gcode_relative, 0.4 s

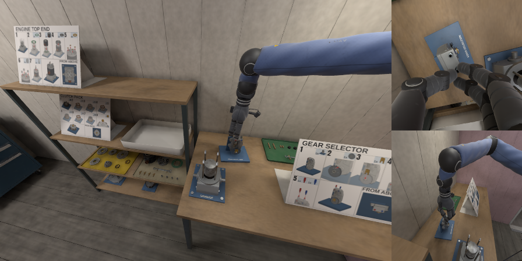R 724 -39 1001, 0 1 -100, -97 23 1, 0, tips 0 -11 175, 15 10 178, -15 5 176. Base. Camera 141 20 1452, 76 21 -62, 27 -96 0

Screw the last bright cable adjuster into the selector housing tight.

G91 G1 X3.1 Y-3.1 Z-0.1 A0.1 B0.2 C-40.8 S0.0
